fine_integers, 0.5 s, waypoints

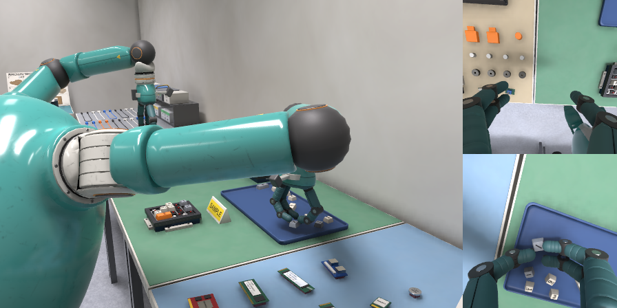R 475 -339 28, -1 -1 -100, 4 100 -1, 8, tips 0 -15 129, 12 12 131, -12 10 130. L 473 186 171, 0 0 -100, -41 -91 0, 97, tips 0 58 145, 12 -57 146, -12 -57 147. Base. Camera -238 -799 417, 71 65 -26, 67 -74 -3
47532,-33882,2779,-563,-31297,103,832,0,-1475,12948,1151,1166,13100,-1152,967,12999,47333,18561,17131,30700,-6589,82,9749,0,5760,14524,1152,-5737,14627,-1151,-5662,14679,0,0,0

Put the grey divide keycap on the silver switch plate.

43853,-22783,5463,6469,-30637,53,0,0,-1164,12806,1152,664,12905,-1152,752,12940,47315,18582,17144,30698,-6587,90,9783,0,5841,14603,1151,-5744,14619,-1152,-5741,14703,6,-3,-1
